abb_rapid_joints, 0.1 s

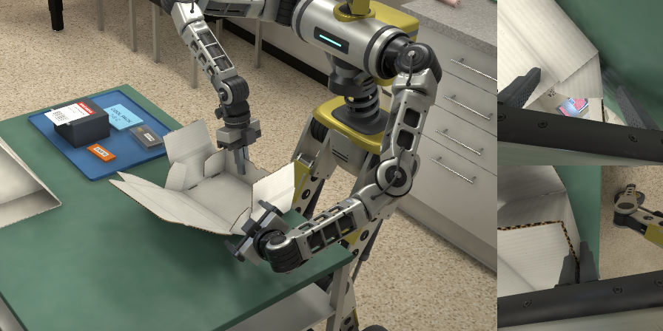R joints 102 25 -127 119 84 -43 -4, 334 -43 39, 0 24 -97, -99 -11 -3, 3. L joints 52 29 -49 44 121 -97 -64, 486 157 58, -30 -89 -35, 79 -2 -62, 107. Torso joints 400. Base. Camera 1344 1138 1093, -55 -63 -56, -77 63 4
T_ROB_R: MoveAbsJ [102.0,25.3,-126.8,118.9,83.6,-43.2,-4.2], vmax, fine, tool0;
T_ROB_R: g_MoveTo 2.6;
T_ROB_L: MoveAbsJ [51.7,29.3,-49.0,43.8,120.8,-97.4,-63.6], vmax, fine, tool0;
T_ROB_L: g_MoveTo 107.3;
Set_torso [399.9];
Set_base [0.0,0.0,0.0];

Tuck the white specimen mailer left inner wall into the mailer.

T_ROB_R: MoveAbsJ [101.2,25.5,-127.2,118.4,83.9,-42.7,-5.0], vmax, fine, tool0;
T_ROB_R: g_MoveTo 0.0;
T_ROB_L: MoveAbsJ [51.9,27.9,-48.9,43.2,121.1,-98.0,-63.8], vmax, fine, tool0;
